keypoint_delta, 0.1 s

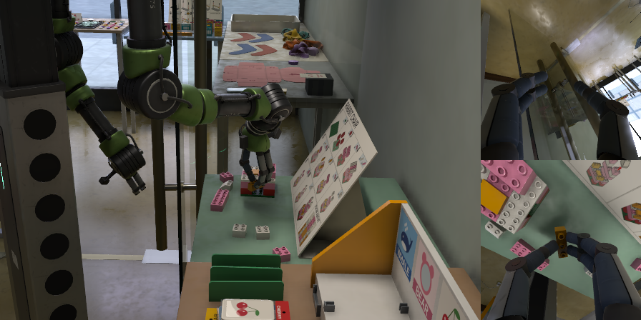R 53 593 1336, 6 100 0, 66 -4 -75, 9, tips 0 -11 144, 12 14 146, -12 14 146. L -324 712 1570, 8 78 62, -67 -42 61, 41, tips 0 29 145, 12 -28 147, -12 -28 147. Base. Camera 1436, 1 37 93, 100 -2 0

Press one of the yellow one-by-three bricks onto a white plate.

R497490542504501491479502496t500529483i500472485m500472485 L500500500497498503503502497t500500500i500499500m500499500 B500500500
